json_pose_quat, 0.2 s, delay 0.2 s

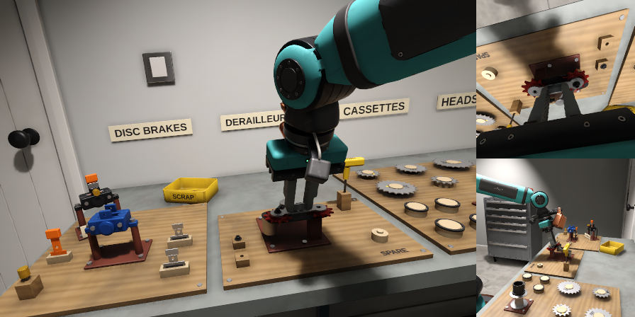R 521 33 910, 32 -8 -94, 24 97 -1, 23. Camera 175 264 1108, 91 -33 -26, -36 -93 -8
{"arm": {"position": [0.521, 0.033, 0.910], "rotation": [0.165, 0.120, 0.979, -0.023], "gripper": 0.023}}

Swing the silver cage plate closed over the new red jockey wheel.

{"arm": {"position": [0.521, 0.033, 0.908], "rotation": [0.165, 0.124, 0.978, -0.024], "gripper": 0.038}}
